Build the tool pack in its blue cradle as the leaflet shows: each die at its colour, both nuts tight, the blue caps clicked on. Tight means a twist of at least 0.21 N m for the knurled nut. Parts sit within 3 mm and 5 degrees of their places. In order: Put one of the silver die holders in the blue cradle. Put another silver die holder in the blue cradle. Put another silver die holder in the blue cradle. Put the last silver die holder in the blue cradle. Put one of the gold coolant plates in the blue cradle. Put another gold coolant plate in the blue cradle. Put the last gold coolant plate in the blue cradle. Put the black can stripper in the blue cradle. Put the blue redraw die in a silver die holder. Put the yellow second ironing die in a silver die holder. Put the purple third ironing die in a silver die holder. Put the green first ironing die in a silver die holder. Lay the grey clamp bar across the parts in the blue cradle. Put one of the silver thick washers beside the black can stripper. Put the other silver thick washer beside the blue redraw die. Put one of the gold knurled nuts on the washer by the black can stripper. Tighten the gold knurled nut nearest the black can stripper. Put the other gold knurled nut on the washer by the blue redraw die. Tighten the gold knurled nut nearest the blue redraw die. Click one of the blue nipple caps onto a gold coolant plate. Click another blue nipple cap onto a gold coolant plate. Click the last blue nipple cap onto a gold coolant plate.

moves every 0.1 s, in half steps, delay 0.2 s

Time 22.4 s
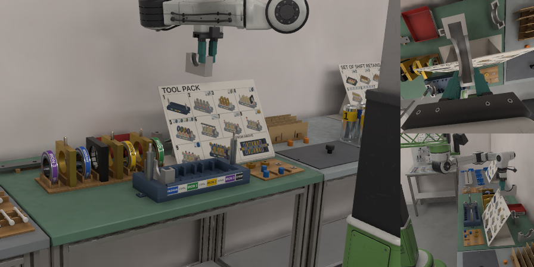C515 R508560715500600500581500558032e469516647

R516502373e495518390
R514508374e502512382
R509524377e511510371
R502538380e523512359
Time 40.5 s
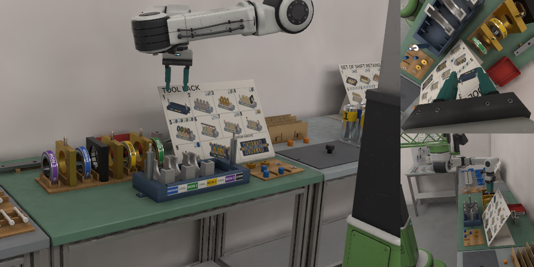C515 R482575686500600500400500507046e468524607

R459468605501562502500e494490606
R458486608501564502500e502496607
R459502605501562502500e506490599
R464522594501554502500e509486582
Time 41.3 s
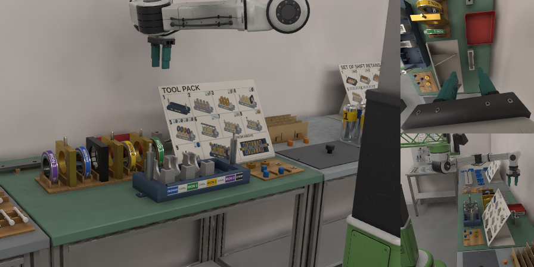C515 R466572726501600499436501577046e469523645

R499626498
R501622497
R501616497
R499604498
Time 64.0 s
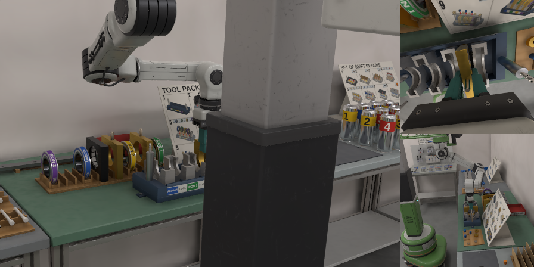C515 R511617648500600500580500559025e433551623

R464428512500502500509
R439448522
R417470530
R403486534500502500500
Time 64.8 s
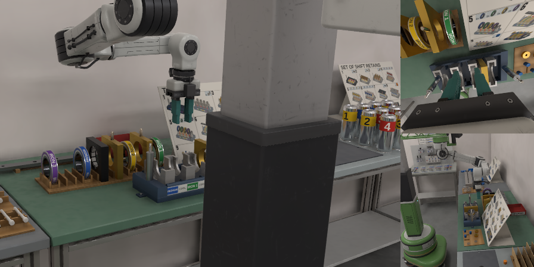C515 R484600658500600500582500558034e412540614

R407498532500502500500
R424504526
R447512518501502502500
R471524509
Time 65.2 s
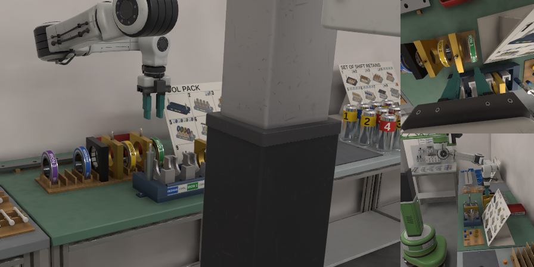C515 R463599665501600500583500556034e404537606

R488526503
R498514501
R500502500
hold
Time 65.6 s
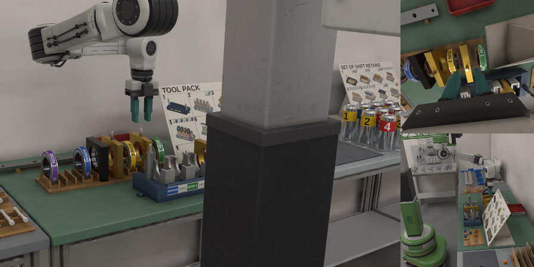C515 R457604667500600500583500556034e403539605

hold
R500520500
R500542500
R502552499e508522498
R502550499e508520498
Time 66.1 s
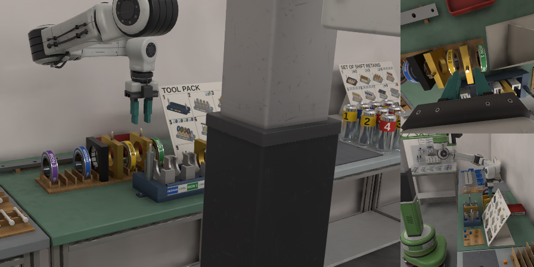C515 R457607667500600500583500556034e404541605

R500544500e508520498
R499540498500500500466
R502530499
R500520500
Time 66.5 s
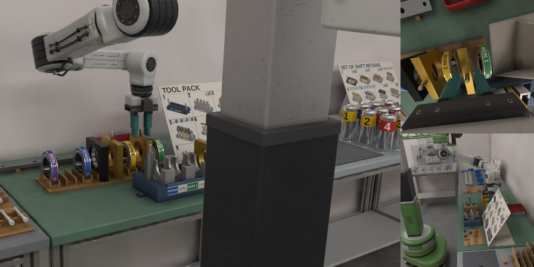C515 R457618667500600500583500556034e405546604

R500512500
hold
hold
hold
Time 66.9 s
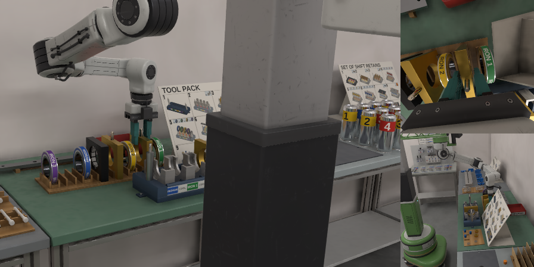C515 R457622667500600500583500556023e406547604

hold
hold
R500468500
R502434499
R502402499
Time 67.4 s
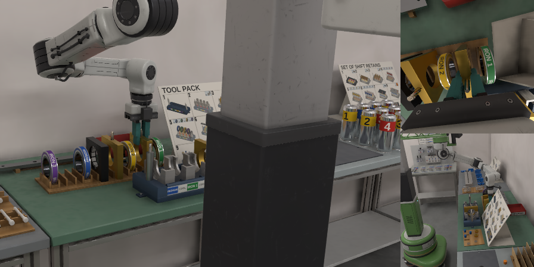C515 R457621667500600500583500556020e406547604

R506390495e485444509
R525400482e489450510
R548426467500498500500e500468513
R573458448e509490515
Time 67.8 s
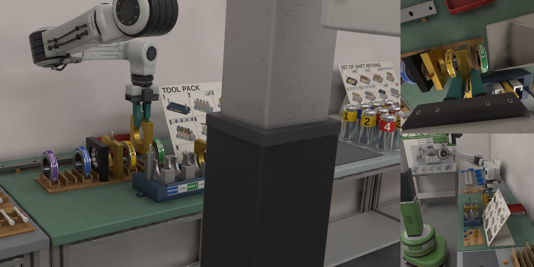C515 R458601666500600500583500556020e403536605

R589478435500498500500e521504521
R598490426500496500500e531512528
R601496427e538516533
R594506432499498498500e545520534
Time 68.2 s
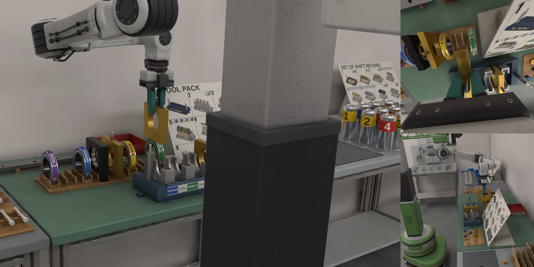C515 R475593654499600500582500557020e407536610

R582516440499498498500e545524530
R559534455e537530518
R536550472e524534504
R518554487e514532496
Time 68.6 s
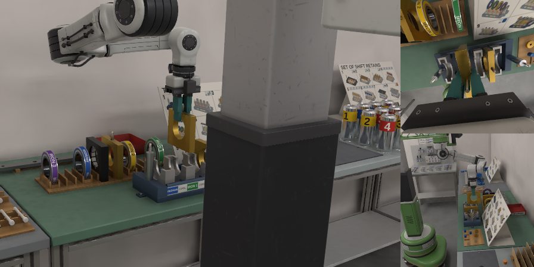C515 R494596640500600500581500559020e416542616

R506546495e507526492
R499526498e501514493
R500506500e499504498
Re501498502
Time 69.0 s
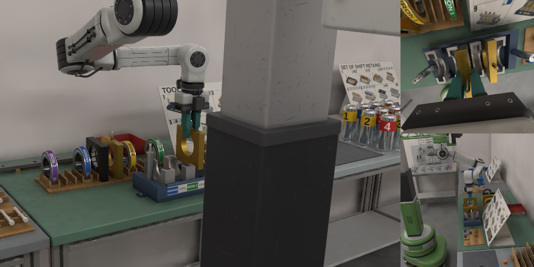C515 R497608638500600500581500559020e418548615

hold
R500498500
R499506498
R499514498
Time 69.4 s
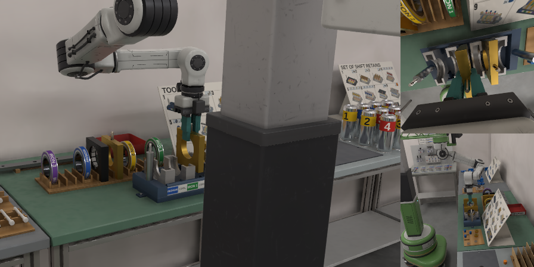C515 R497608638500600500581500559020e418548615

R497520499500498500500
R500522500
R500524500
R502524499
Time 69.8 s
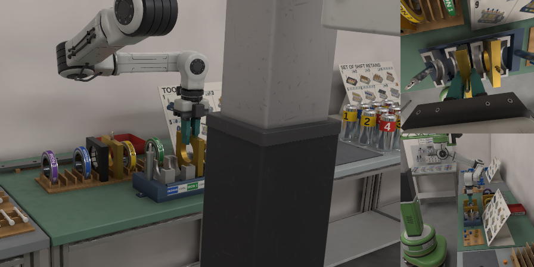C515 R497612638500600500580500559020e418550614

R500518500
R500514500
R499512498
R501510497
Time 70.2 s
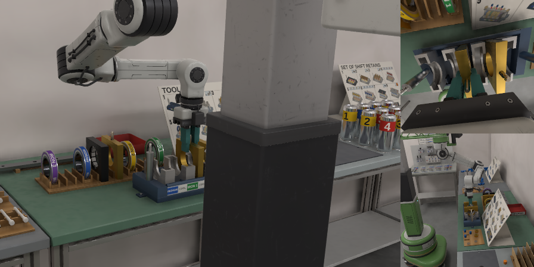C515 R497618638500600500580500559020e418552613

R500504500
hold
hold
R500496500
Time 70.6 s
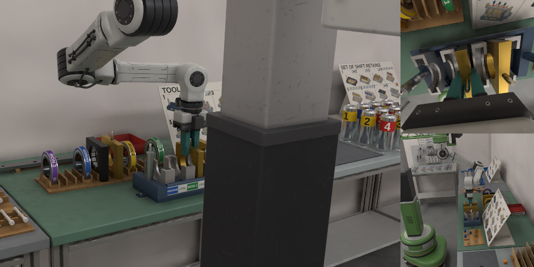C515 R497620638500600500580500559020e419553612

hold
hold
hold
R502500499500500500510
R502500499500500500505
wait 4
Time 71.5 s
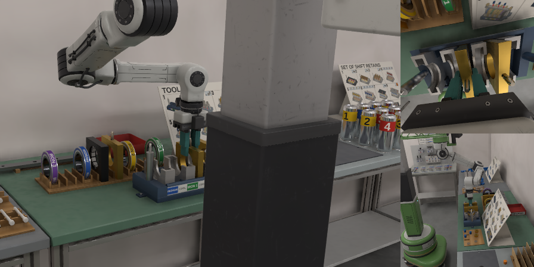C515 R497620638500600500580500559028e419553612

R498488501
R497464499
R494440501500500500509
R484424503
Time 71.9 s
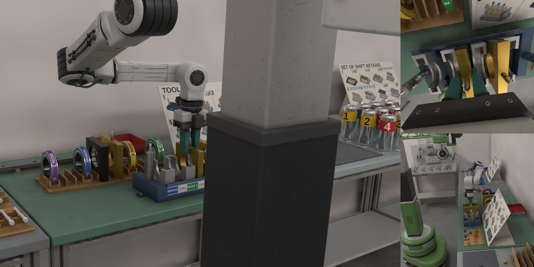C515 R497618638500600500580500559025e419553612

R463424511
R433446518
R409470522498502501500
R393486525498504501500
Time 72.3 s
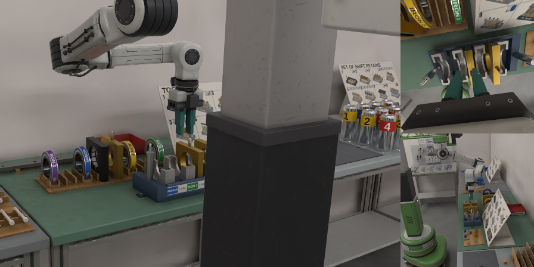C515 R488602640500600500580500559033e411544611

R386494529
R384496530500502500500e442472437
R386496529
R386496529500502500500
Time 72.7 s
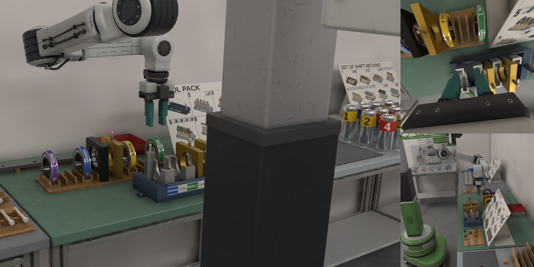C515 R464600646500600500582500558034e397538598

R394498527500502500500
R410500524
R433508518501502502500
R460522510
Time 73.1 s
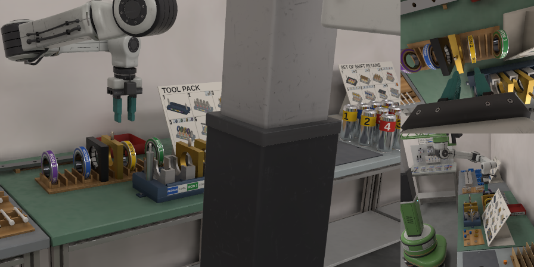C515 R442600652500600500582500557034e390535587

R484528503
R496518502
R498504501500500500500
hold
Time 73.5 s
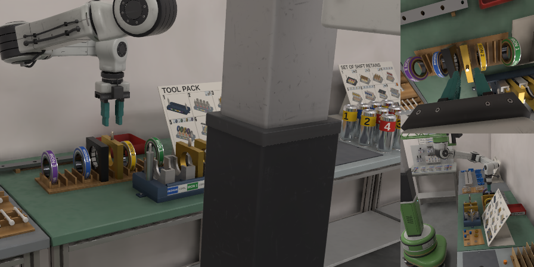C515 R436604653500600500583500556034e390537585

hold
R502520499
R502542499
R502552499e507522501
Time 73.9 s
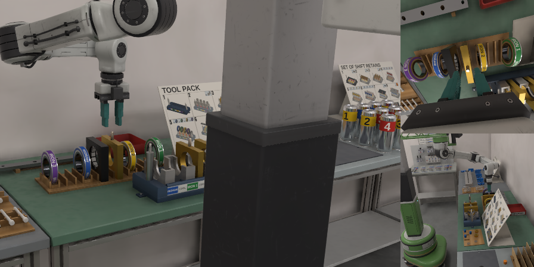C515 R436606653500600500583500556034e390538585

R500550500
R500544500
R502540499500500500466
R502530499
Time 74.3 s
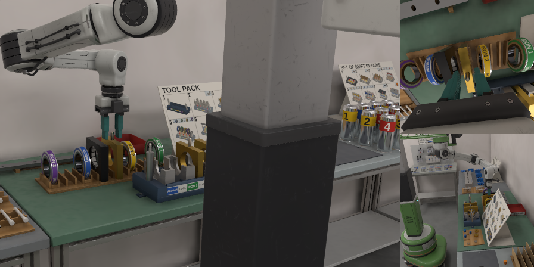C515 R436617653500600500583500556034e392543585

R500520500
R500510500
hold
hold
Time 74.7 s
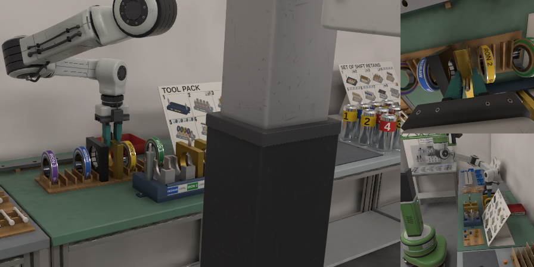C515 R436621653500600500583500556020e393545585

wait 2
R500474500
R500444500
R500410500
R502392499e482442504
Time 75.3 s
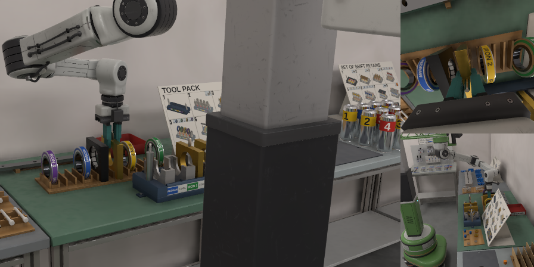C515 R436620653500600499583501556020e393545585

R509392496e485442507
R520408491e490452507
R541436479e498474510
R562464467500498500500e504490514
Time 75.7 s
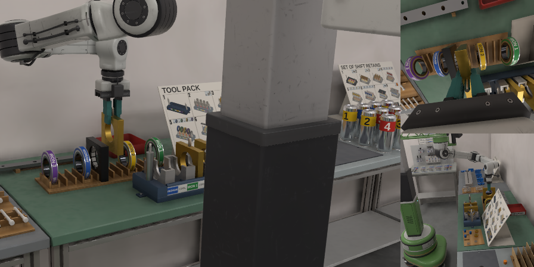C515 R438597652500600500583500556020e389532586

R581492456e512506521
R593508448500498500500e517516527
R600516445500498500500e525526535
R600516445499498498500e532528540
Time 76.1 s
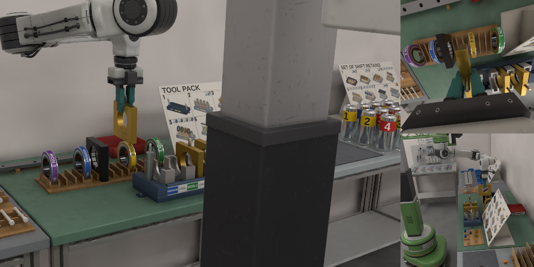C515 R452592645499600500582501557020e391533590

R598516446499498498500e539530546
R593520448500498500500e544534548
R574530459500498500500e542534538
R551540472e532536521
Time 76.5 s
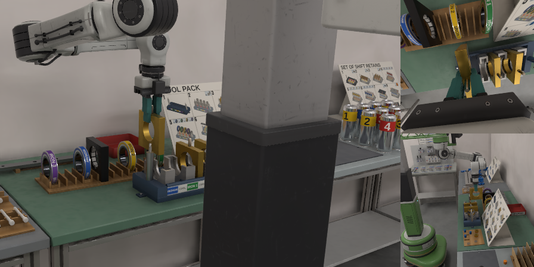C515 R473596633500600500581500558020e400540600

R526546484e518530505
R510540493
R504522498
hold
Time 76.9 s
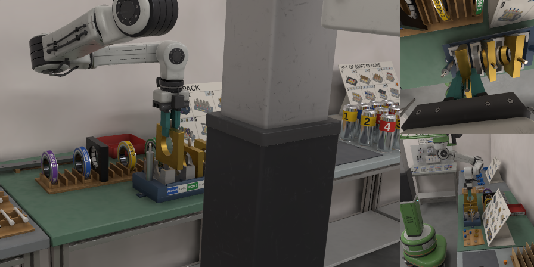C515 R483606627500600500581500559020e404546602

hold
hold
R497506499
R497516499
